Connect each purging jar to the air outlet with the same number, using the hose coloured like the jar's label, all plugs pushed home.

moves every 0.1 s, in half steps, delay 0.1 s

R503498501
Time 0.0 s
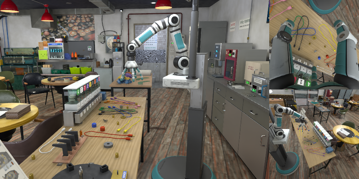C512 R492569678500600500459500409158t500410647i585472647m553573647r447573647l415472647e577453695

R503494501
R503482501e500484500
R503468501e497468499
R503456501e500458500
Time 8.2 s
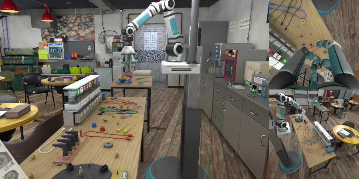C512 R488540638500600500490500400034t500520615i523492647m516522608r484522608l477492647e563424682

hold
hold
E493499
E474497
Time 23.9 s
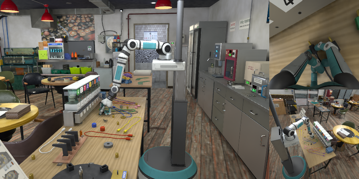C512 R425649688449586492585552513039t500527600i514496644m516522608r484522608l486496644e490500710

Ri484505491l516505491
Ri484505490l517505489
Rl516505490
Ri484503490l516504490
hold
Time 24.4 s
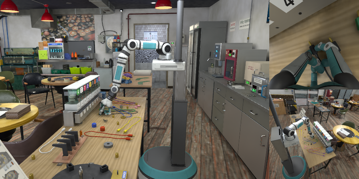C512 R425649688449586492585552513039t500528600i513497644m516522608r484522608l487497644e490500710

hold
Ri484503491
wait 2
R505494503
R505482503
R503482503
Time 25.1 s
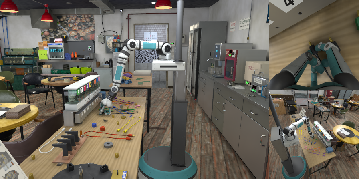C512 R425648688449586493585551513039t500527600i513498644m516522608r484522608l487498644e490500710

hold
hold
hold
R507464502500510500500
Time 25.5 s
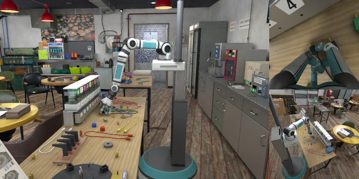C512 R425646688449586493585551513039t500528600i513499644m516522608r484522608l487499644e490498710

R513434501500520500500
R512426497501520502500
R506438492501518502500
R494458471
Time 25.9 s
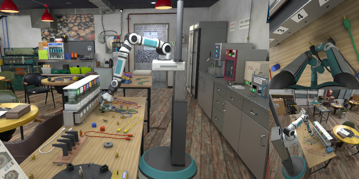C512 R427634687448585499585552502039t500528600i513499644m516522608r484522608l487499644e493488708

R484478449499506502500
R476498444499510502500
R473510449501516502500
R470518459
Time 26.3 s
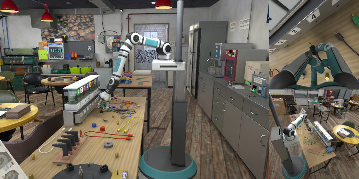C512 R421631676447585504584553494039t500528600i513499644m516522608r484522608l487500643e497490702

R467526470
R457530487
R454528498
R472516504
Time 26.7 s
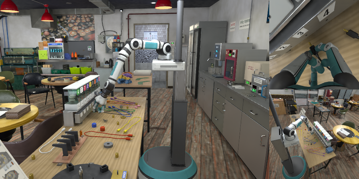C512 R412638671447585505585553493039t500528600i513499644m516522608r484522608l487500643e495502701

hold
R502496501
hold
hold
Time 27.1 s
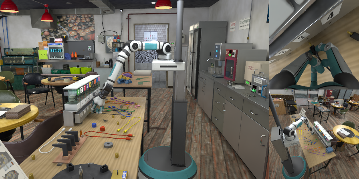C512 R411639671447585505584553493039t500528600i513499644m516522608r484522608l487500643e495503702

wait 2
R495498504500506500500
R488498503499510498500
R490498503
R492498502
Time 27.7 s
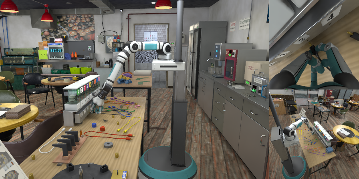C512 R409639672448585506584553490039t500528600i513499644m516522608r484522608l487500643e494505702

R493496504
R493496504
R494496502
R496498501
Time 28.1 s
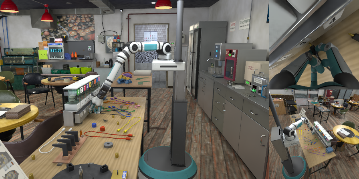C512 R407639672448585507585552489039t500527600i513499644m516522608r484522608l487500643e494506703

R497498503
R495498504
R493496504
R493496504
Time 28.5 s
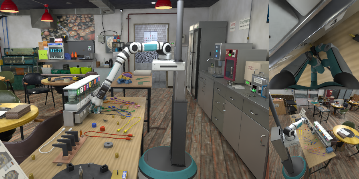C512 R406639672448585507585552489039t500528600i514501643m516522608r484522608l487502643e494507703

hold
R496498501
hold
hold
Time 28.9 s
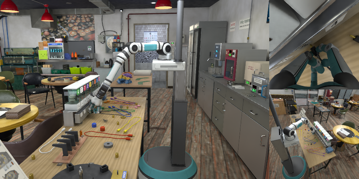C512 R406639672448585507585552489039t500528600i514503643m516522608r484522608l487504642e494507703

R494498502
R490498501
R488496501
R486496502
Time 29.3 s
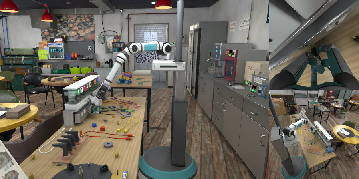C512 R405639672448585507585552489039t500528600i514504643m516522608r484522608l488505642e493508703

hold
hold
hold
R488496501
R486494502
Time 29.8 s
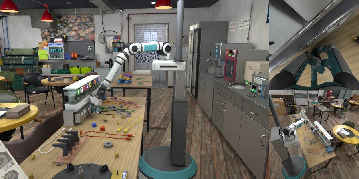C512 R404639672448585507585552489039t500528600i514505642m516522608r484522608l488506641e493508703

hold
hold
R500496500
R506496500
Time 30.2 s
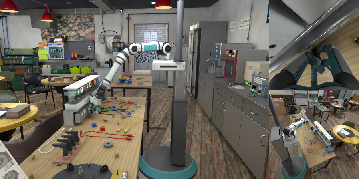C512 R403639672448585507585552489039t500528600i514505643m516522608r484522608l488506641e493508703

hold
hold
hold
Ri509497500l491497500
Ri508496500l492496500
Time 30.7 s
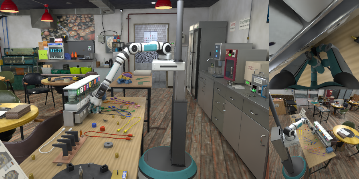C512 R404639672448585507585552489039t500528600i514503643m516522608r484522608l488504642e493508703

Ri508496500l492496500
Ri509495500l491496500
R504498501i502496502l496495503
Ri498496503l500495504
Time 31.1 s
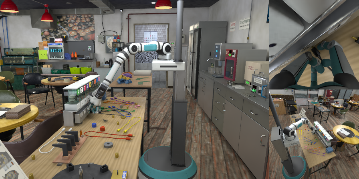C512 R404639672448585507585552489039t500527600i523499643m516522608r484522608l480500642e493508703

Ri495498502l504496503
Ri496498502l503498502
Rl502499501
hold
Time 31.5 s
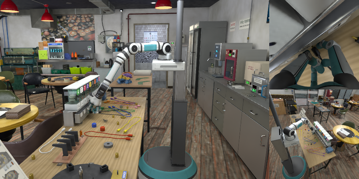C512 R404639672448585507585552489039t500528600i520494646m516522608r484522608l480494646e493508703

Ri499500500
hold
R505492503
R513464503
R522434504
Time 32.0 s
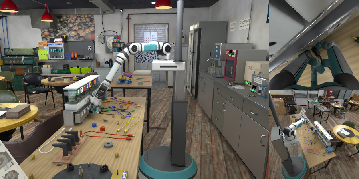C512 R404638672448585507585552489039t500527600i520494647m516522608r484522608l480494646e494504703

R529412508
R535406515499502498500
R533410528
R531422543499502496500
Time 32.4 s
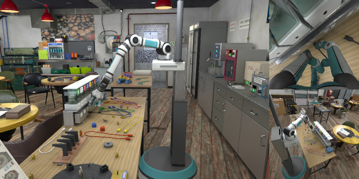C512 R410619674448585506585552489039t500528600i520494647m516522608r484522608l480494646e497483705

R528442565500502494500
R527460582500502494500
R527474596
R528484600499502496500
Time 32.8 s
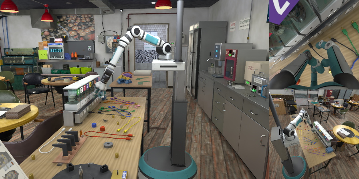C512 R416608688451587507586549487039t500528600i520494647m516522608r484522608l480494646e499468714

R529492602498506494500
R529498602501510496500
R530506600501512496500
R529514598499514496500
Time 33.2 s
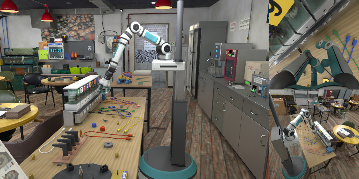C512 R421606708454588508587547484039t500528600i520494647m516522608r484522608l480494646e498463722

R527524588499516496500
R523536575499514496500
R518560555499510496500
R513580538
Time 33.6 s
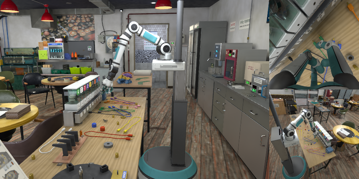C512 R426612727458590512586544474039t500528600i520494647m516522608r484522608l480494646e495463731

R508586523501496498500
R506580513499486498500
R504572507500480500500
R504562505501482502500
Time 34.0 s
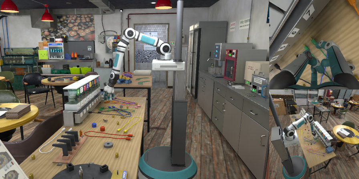C512 R428630732460591510588542477039t500527600i520494647m516522608r484522608l480494646e488477733

R503536503501490502500
R502508501498496501500
hold
hold
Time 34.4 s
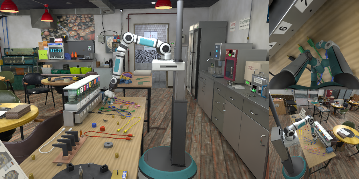C512 R428639733459591507589542484039t500528600i520494647m516522608r484522608l480494646e485485734

R491506498502508501500
R479514493502518501500
R476518490500520500500
R479516491500520500500
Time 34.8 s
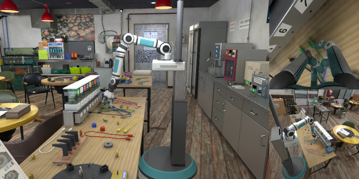C512 R425641732459591511588542477039t500528600i520494647m516522608r484522608l480494646e484489732

R488520495
R498524499
R503522503
R503518503
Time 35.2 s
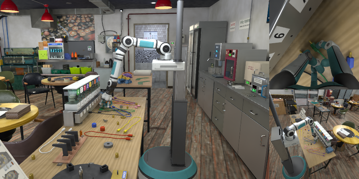C512 R423646730460591514586542471039t500528600i520494647m516522608r484522608l480494646e484494730

R502510501
hold
Rl500499501
hold
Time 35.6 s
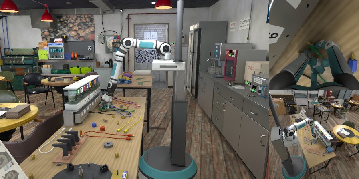C512 R423648731460590514586543471039t500528600i519493647m516522608r484522608l481494646e483496730

Rl500500502
Ri500502501l501501500
R503498503
R503496503t500500498i499502500l499501500
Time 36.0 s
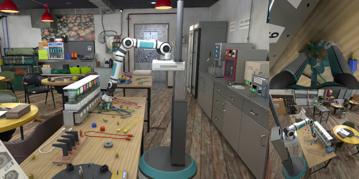C512 R423648730460590514586543471039t500527600i520494647m516522608r484522608l482494647e483496730

hold
Ri501500499l499500500
Ri502499500
hold
Rt500500501i500499500
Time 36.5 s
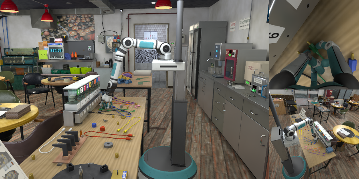C512 R423648730460591514586542471039t500528598i520494647m516522608r484522608l481494647e483496730

R502496501
Rt500500502l500499500
hold
hold
Rt500500498i497501500l503501500
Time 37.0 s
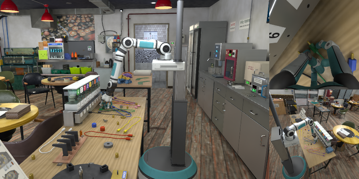C512 R423648730460591514586542471039t500528600i520494647m516522608r484522608l481494647e483495730

Rt500500499i494502497l506502497
Rt500500499i494502497
Rt500500499i494502497l506502497
Ri494502497l506502497
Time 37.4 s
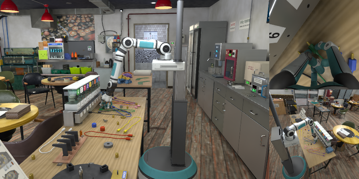C512 R423648730460591514586542471039t500528598i515495645m516522608r484522608l485495645e483495730

Rt500500501l506502497
hold
Rt500500502
hold
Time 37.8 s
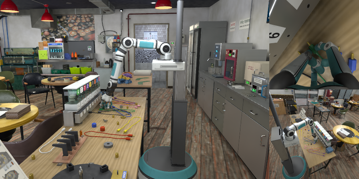C512 R423648730460591514586542471039t500528599i514496644m516522608r484522608l486496644e483495730

hold
R503504503
R503508503
R502506501
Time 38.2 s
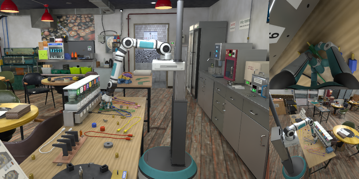C512 R423648731460590514586543471039t500528600i515496644m516522608r484522608l487496644e483496730

Ri494500497l504501498
R502504501
Ri494501497
hold
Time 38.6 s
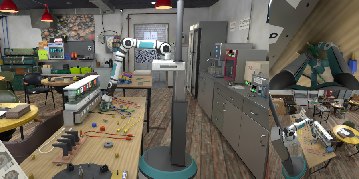C512 R423649731460590514586543471039t500528600i515496644m516522608r484522608l487496644e483496730

Ri491503499l509503499
Ri485504493l516505491
Ri485504492
Rl515503489
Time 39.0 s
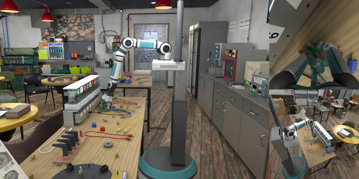C512 R423648731460590514586543471039t500528600i514497645m516522608r484522608l488497645e483496730

Rl514502490
hold
hold
hold
